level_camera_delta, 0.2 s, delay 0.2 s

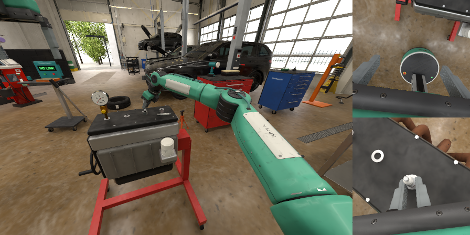R -190 280 675, -51 82 25, 43 0 90, 16. L -400 0 363, 0 100 0, 95 0 32, 110. Camera 337, 0 47 88, 100 0 0

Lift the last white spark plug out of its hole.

R498502507499447501484 L499501501500500500500
